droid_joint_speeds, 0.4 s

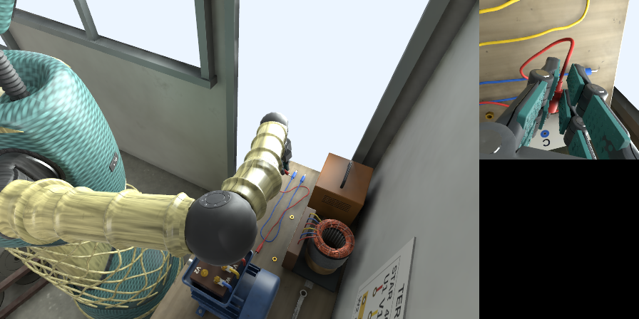R joints 109 17 64 102 92 58 -48, 733 116 885, 22 12 -97, 72 66 24, 12. Torso joints 592. Camera 582 -552 1709, 0 64 -76, 100 2 2

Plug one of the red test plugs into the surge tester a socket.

[-0.31, -0.26, 0.16, -0.73, 0.45, 0.23, -1.41, 1.00, 0.000]
